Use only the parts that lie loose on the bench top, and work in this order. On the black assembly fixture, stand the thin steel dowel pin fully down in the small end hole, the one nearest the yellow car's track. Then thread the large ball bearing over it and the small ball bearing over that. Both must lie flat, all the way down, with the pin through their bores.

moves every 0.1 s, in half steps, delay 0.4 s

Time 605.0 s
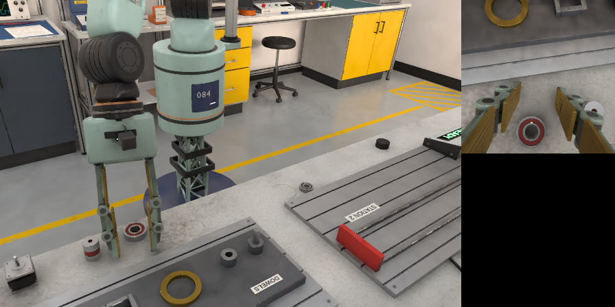C531 R463627382510593465404500472057e459456484

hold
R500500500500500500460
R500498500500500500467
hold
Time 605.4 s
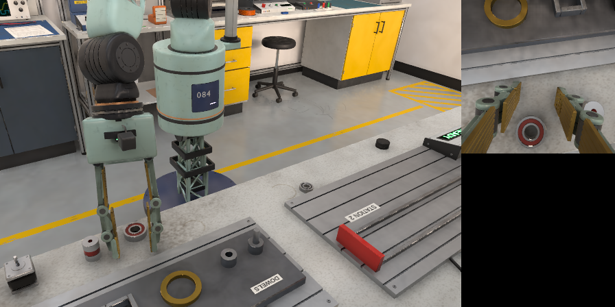C531 R463627382510593465404500472053e459456484

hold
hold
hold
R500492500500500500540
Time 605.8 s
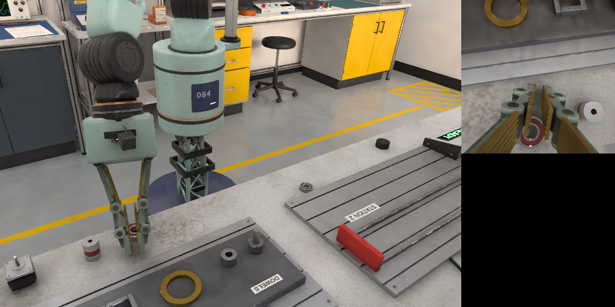C531 R463627382510593465404500472000e460456484

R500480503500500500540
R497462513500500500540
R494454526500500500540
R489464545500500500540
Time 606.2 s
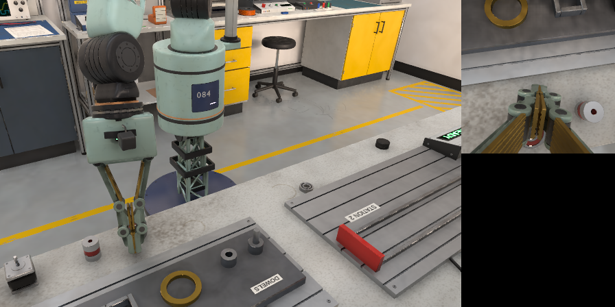C531 R463626382510593465404500472001e460455484

R488484557
R488498550503502500500
R492500532
hold
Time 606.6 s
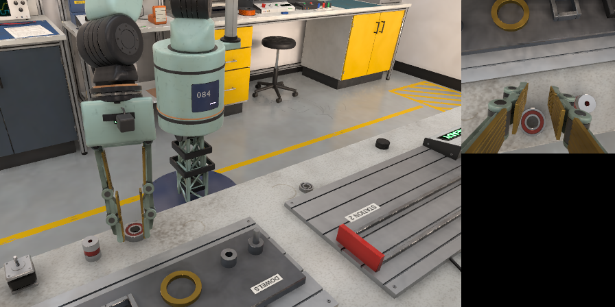C531 R461618389510593464404500472057e459448490

R499502504
hold
hold
R500508500500500500497
